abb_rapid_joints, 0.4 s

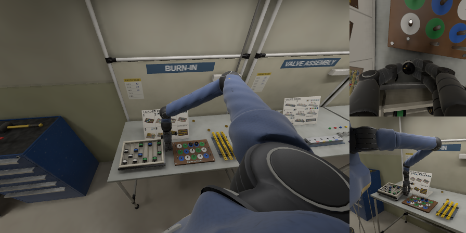R joints 86 52 -119 106 -59 -11 -15, 653 -369 43, -1 0 -100, -91 40 1, 24, tips 0 -24 176, 15 23 177, -15 23 177. Torso joints 925. Base. Camera 127 -59 891, 62 -45 -64, -59 -81 0
MoveAbsJ [85.9,52.4,-119.2,105.5,-59.3,-10.7,-15.3], vmax, fine, tool0;
g_MoveTo 24.2;
Set_thumb [0.0,-23.9,175.7];
Set_index [15.2,22.5,177.2];
Set_middle [-15.2,23.0,177.5];
Set_torso [925.0];
Set_base [0.0,0.0,0.0];

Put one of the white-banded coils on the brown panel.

MoveAbsJ [91.1,59.6,-119.5,110.2,-62.9,-8.9,-16.9], vmax, fine, tool0;
g_MoveTo 9.1;
Set_thumb [0.0,-16.7,173.2];
Set_index [15.2,17.2,175.6];
Set_middle [-15.2,16.5,175.6];
Set_torso [923.3];
